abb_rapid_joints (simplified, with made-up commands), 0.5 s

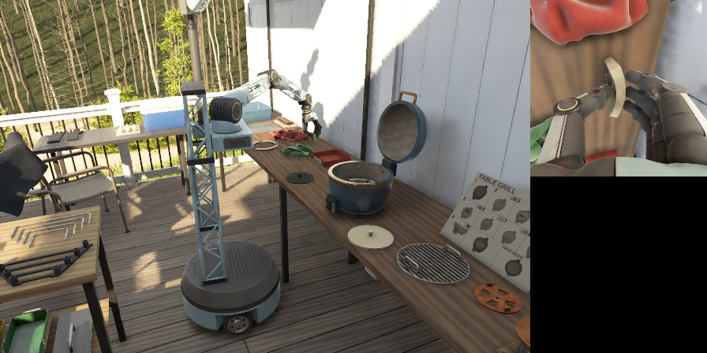R joints -52 76 -17 47 9 48 36, 758 663 70, 24 3 -97, 96 14 25, 18, tips 0 -22 175, 30 19 178, 0 20 178, -30 19 178. Torso joints 615. Base. Camera -114 -1984 894, 17 91 -38, 98 -20 -5
MoveAbsJ [-52.4,75.7,-16.8,46.9,9.3,47.5,35.9], v10, fine, tool0;
g_MoveTo 18.2;
Set_thumb [0.0,-21.6,175.5];
Set_index [30.3,19.3,178.0];
Set_middle [0.0,19.9,178.2];
Set_ring [-30.3,19.1,178.0];
Set_torso [614.5];
Set_base [0.0,0.0,0.0];

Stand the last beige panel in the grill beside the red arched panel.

MoveAbsJ [-52.5,75.7,-16.8,46.9,9.3,47.5,35.9], v10, fine, tool0;
g_MoveTo 0.0;
Set_thumb [0.0,-2.3,167.7];
Set_index [30.3,8.5,174.4];
Set_middle [0.0,8.3,174.6];
Set_ring [-30.3,8.3,174.4];
Set_base [0.2,0.0,0.0];
